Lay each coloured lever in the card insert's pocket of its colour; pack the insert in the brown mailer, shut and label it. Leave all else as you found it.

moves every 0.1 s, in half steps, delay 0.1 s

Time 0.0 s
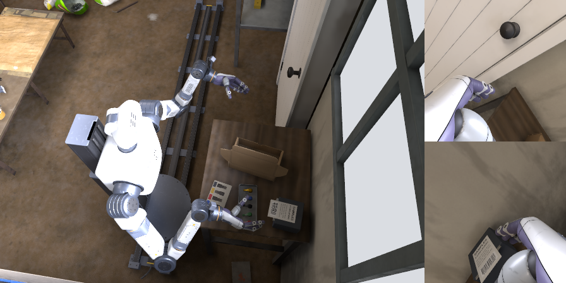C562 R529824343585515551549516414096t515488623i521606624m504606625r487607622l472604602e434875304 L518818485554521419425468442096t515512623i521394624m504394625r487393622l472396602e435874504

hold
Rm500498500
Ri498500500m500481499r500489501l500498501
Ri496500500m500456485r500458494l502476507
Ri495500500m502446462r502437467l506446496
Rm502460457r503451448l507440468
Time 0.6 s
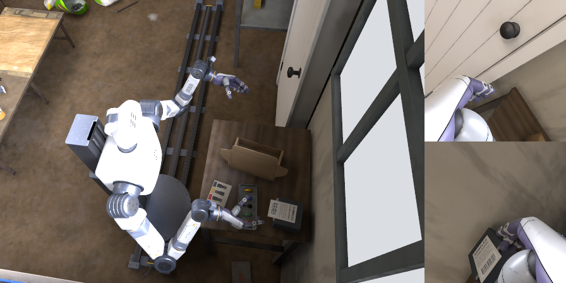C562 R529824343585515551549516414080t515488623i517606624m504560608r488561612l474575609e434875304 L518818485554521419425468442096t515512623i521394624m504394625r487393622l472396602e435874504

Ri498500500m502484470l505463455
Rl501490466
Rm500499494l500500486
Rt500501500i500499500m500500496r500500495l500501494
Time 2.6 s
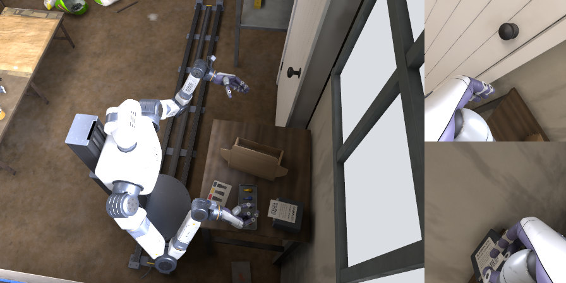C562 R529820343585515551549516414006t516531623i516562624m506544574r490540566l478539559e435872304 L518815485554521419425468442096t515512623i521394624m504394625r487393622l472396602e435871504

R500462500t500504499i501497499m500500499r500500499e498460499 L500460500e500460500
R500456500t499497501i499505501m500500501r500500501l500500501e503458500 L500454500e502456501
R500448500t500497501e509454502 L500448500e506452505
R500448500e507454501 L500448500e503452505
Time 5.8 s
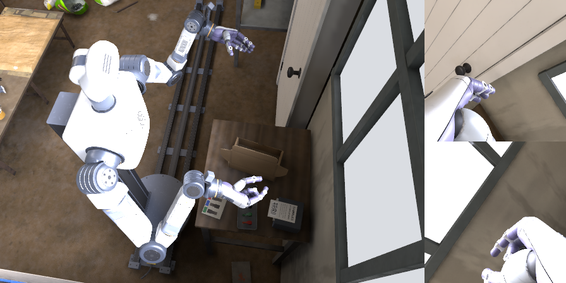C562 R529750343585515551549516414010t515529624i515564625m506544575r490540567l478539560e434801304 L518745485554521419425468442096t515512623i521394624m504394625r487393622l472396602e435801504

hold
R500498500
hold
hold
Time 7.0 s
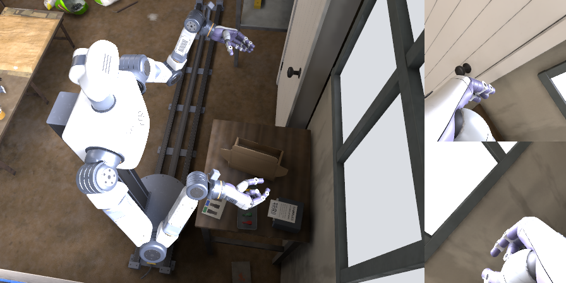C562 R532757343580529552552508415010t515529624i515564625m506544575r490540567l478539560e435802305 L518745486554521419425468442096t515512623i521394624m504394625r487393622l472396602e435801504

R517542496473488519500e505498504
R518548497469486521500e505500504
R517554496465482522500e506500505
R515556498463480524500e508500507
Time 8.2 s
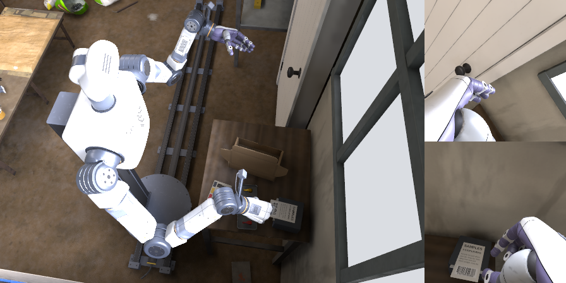C562 R536797339519593531594492467010t515529624i515564625m506544575r490540567l478539560e439801309 L518745485554521419425468442096t515512623i521394624m504394625r487393622l472396602e435801504

R491562492469446521500e509498508
R491562492470442519500e509498508
R488558492474440517500e509498508
R487554494480438514500e509498508
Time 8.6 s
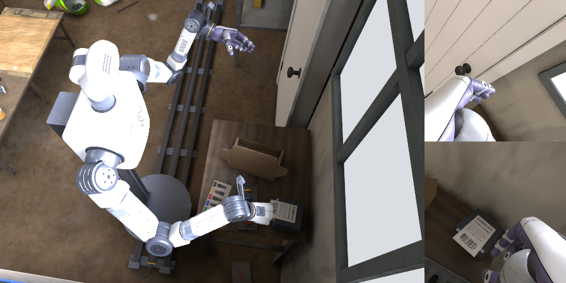C562 R533810337495599513600504508010t515529624i515564625m506544575r490540567l478539560e441801310 L518745485554521419425468442096t515512623i521394624m504394625r487393622l472396602e435801504

R488550495482438511500e508498509
R488546495485438508500e508498509
R487542497490438505500e508500507
R489540498493440502500e508500507
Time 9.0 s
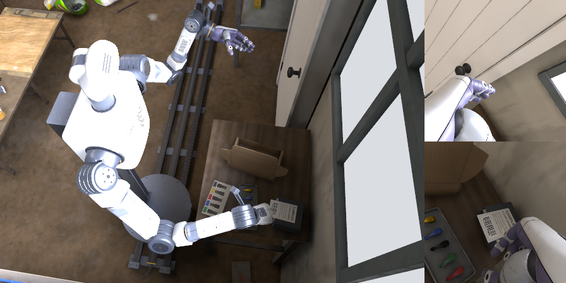C562 R530821335486599498586513550010t515529624i515564625m506544575r490540567l478539560e443801312 L518745486554521419425468442096t515512623i521394624m504394625r487393622l472396602e435801504

R490538499496442499500e506500508
R492534501498444496500e506498508
R492532501501446496500e508498507
R493528502502450494500e508498507
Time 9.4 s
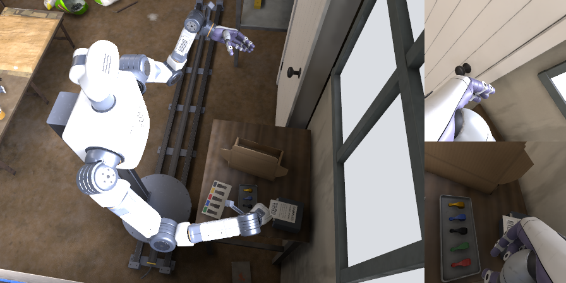C562 R528828335490599491559513580010t515529624i515564625m506544575r490540567l478539560e444801314 L518745485554521419425468442096t515512623i521394624m504394625r487393622l472396602e435801504

R495526503504454493500e506498505
R496522505505458491500e506498505
R496520505505462491500e506498505
R498516506507468492500e506500505
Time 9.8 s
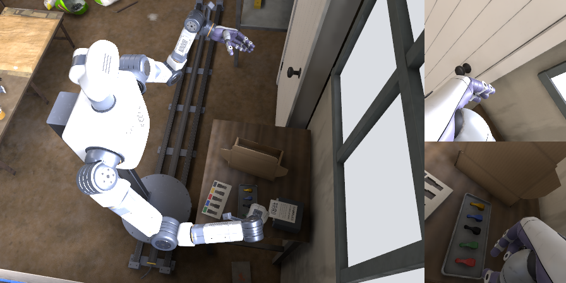C562 R527833336499600493532507595010t515529624i515564625m506544575r490540567l478539560e445800315 L518745485554521419425468442096t515512623i521394624m504394625r487393622l472396602e435801504

R499514504507472492500e505500504
R499512504507476492500e503500503
R499510504504480493500e502498501
R497508503502486494500e502498501
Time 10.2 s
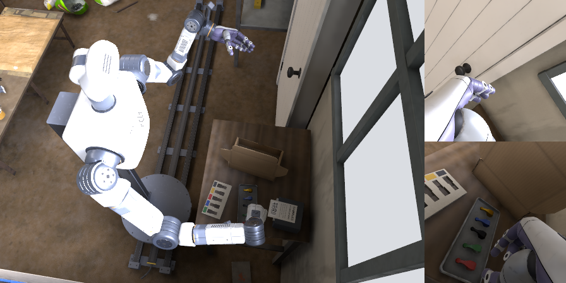C562 R527836337505600498514502599010t515529624i515564625m506544575r490540567l478539560e446800315 L518745485554521419425468442096t515512623i521394624m504394625r487393622l472396602e435801504

R499504502503490497500e502500501
R499504502
R502502501501498498500
R500500500
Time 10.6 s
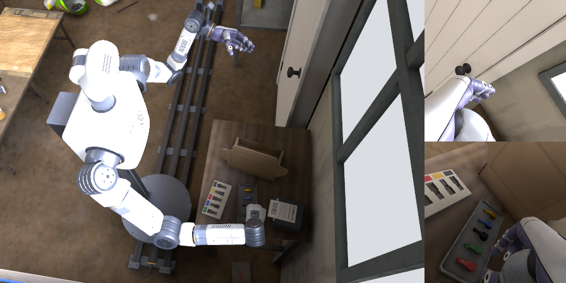C562 R527836337507600499510500600010t515529624i515564625m506544575r490540567l478539560e446800316 L518745485554521419425468442096t515512623i521394624m504394625r487393622l472396602e435801504

hold
hold
R498524499500498500500
R497546500
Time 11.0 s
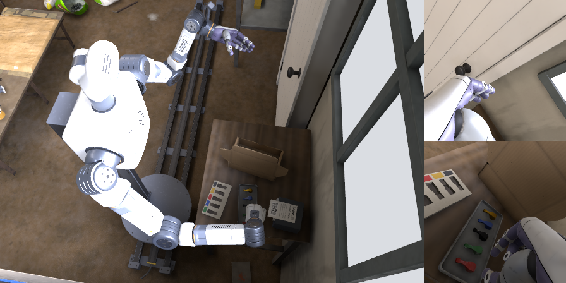C562 R527838337507600499509500600010t515529624i515564625m506544575r490540567l478539560e446800316 L518745485554521419425468442096t515512623i521394624m504394625r487393622l472396602e435801504

R497558500500498500500
R497554500500498500500
R497544500
R500532500500498500500
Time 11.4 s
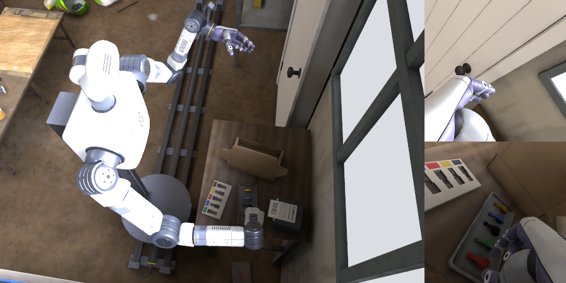C562 R527849337507600500508500600010t515529624i515564625m506544575r490540567l478539560e445802317 L518745485554521419425468442096t515512623i521394624m504394625r487393622l472396602e435801504

R500518500
hold
hold
hold
Rt500505500i501496500
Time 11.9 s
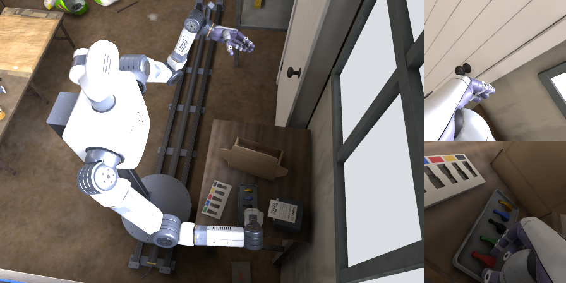C562 R527851337507600500507500600010t515529624i515564625m506544575r490540567l478539560e445801317 L518745486554521419425468442096t515512623i521394624m504394625r487393622l472396602e435801504

hold
Rt500505500i500496500
Rt500505500i500496500
Rt500503499i500498499r500500499l501500499
Rt501507498i501494498m500500498r500500497l501500498
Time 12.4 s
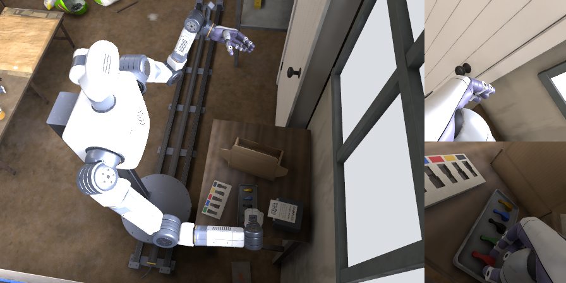C562 R527851337507600500507500600004t515534625i515561626m506544574r490540567l478539560e445801317 L518745485554521419425468442096t515512623i521394624m504394625r487393622l472396602e435801504

Rt501511496i502490496m500500497l501500497
Rm500500497r500500497
Ri502489497m500500497r500500497l501500497
Rm500500497r500500497
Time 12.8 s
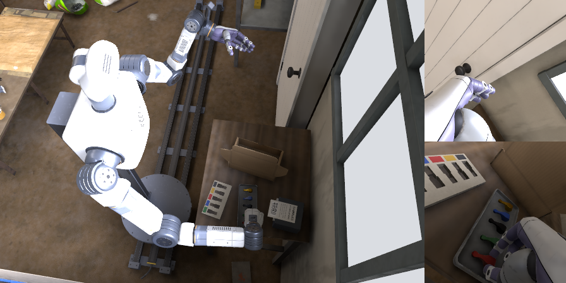C562 R527851337507600500507500600002t515535624i516560625m506544572r490540563l479539557e445801317 L518745485554521419425468442096t515512623i521394624m504394625r487393622l472396602e435801504

Rm500500497r500500497l500500498
Rm500500497r500500497l500500498
hold
R499488502500502500500t501511497m500500497r500501497l500501498
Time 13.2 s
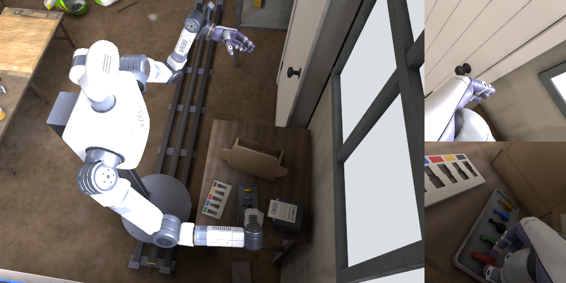C562 R527851337507600500507500600002t515535624i517560625m506544568r491540559l479539554e445801317 L518745485554521419425468442096t515512623i521394624m504394625r487393622l472396602e435801504

R499466502500506500500
R493458505503520497500m500500497
R482468511507540492500m500500497r499501499l500501499
R471482517509558489500
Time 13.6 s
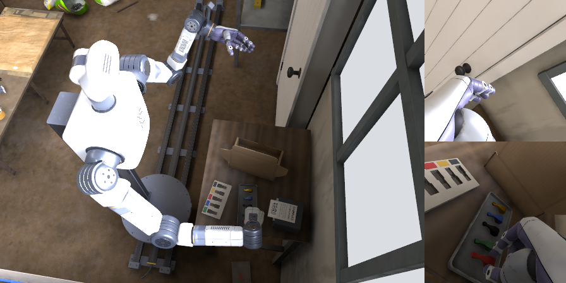C562 R526845338508600500517499599002t515535624i517560625m506544564r491541557l479540552e439805317 L518745485554521419425468442096t515512623i521394624m504394625r487393622l472396602e435801504

R467490519508570488500
R467494522509576487500m500501500r500501499l500501499e390548531
R469494523511578488500e390536523
R469494523511576488500e398526520
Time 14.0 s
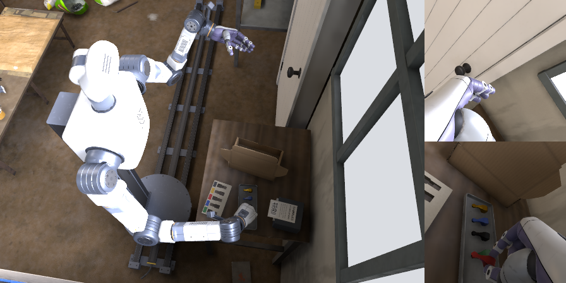C562 R520843342517598500563489577003t515535624i517560625m506545563r490542556l478541551e417815322 L518744485554521419425468442096t515512623i521394624m504394625r487393622l472396602e435801504

R468496525512576489500e406518522
R468496525515576489500e419514532
R470496525515576492500e430512550
R469498523517578493500e444510568
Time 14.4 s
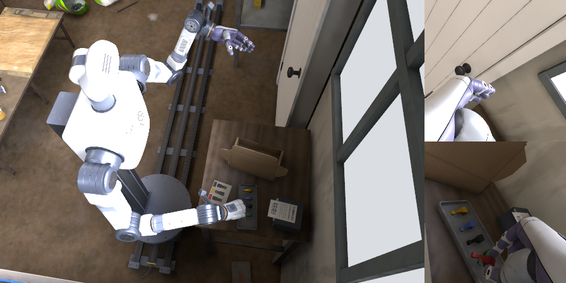C562 R513842347524597497592478531003t515535624i517560625m506545563r490542556l478542551e399819329 L518745485554521419425468442096t515512623i521394624m504394625r487393622l472396602e435801504

R470498522517578493500e455506575
R470500522517578496500e468504573
R472502523518578497500e486500565
R472504523517578499500e501500551
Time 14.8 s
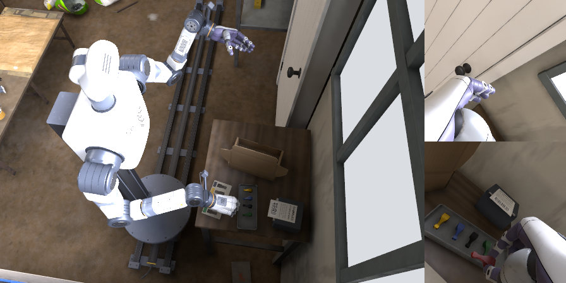C562 R507841352526596496593474475003t515535624i517560625m506545563r490542556l478542551e392819344 L518745486554521419425468442096t515512623i521394624m504394625r487393622l472396602e435801504

R472504523517576499500e518500537
R472504523517578502500e534502527
R473504522516578503500e551500521
R473506522516580506500e565498517
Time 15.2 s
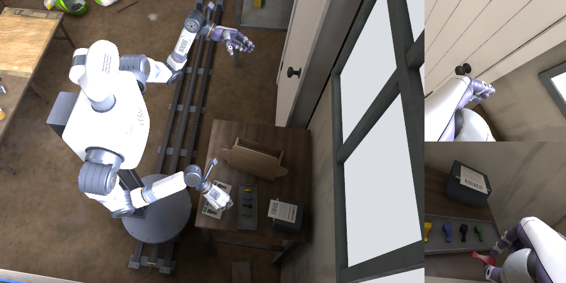C562 R500842357525597494564479426003t515535624i517560625m506545563r490542556l478542551e397819350 L518745485554521419425468442096t515512623i521394624m504394625r487393622l472396602e435801504

R472508520515578508500e575496515
R470508522513578509500e578494515
R473506522512576511500e570490527
R482504514509550508500e543490527
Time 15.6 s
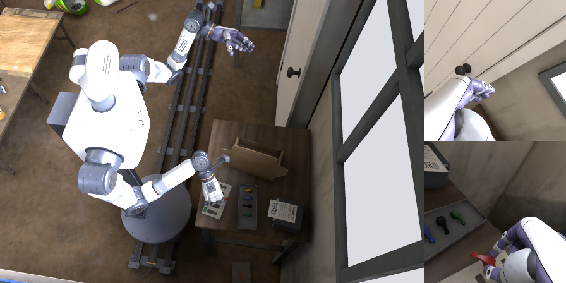C562 R494843361518598493515490402003t515535624i517560625m506545563r490542556l478542551e411818354 L518745485554521419425468442096t515512623i521394624m504394625r487393622l472396602e435801504

R492502506505520507500
hold
Rt502510497r500501500
hold
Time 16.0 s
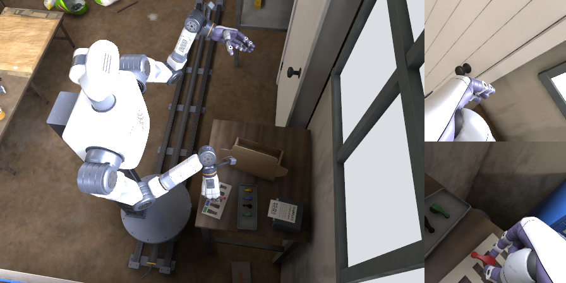C562 R492843363514599493500493400003t515535624i517560625m506545563r490542556l478542551e413817356 L518745486554521419425468442096t515512623i521394624m504394625r487393622l472396602e435801504

R501502498
B500501499
R500500497 B500503499
R500500494 B500504498
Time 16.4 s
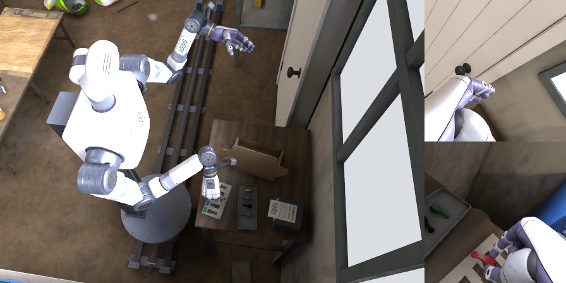C562 R492844362513599494500493400003t516535624i517560625m506545563r490543556l478542551e413818356 L518745485554521419425468442096t515512623i521394624m504394625r487393622l472396602e435801504

R500500494500498500500 B500505497
R499500492 B500506497
R499500489 B500507496
R499500489500498500500 B500509495
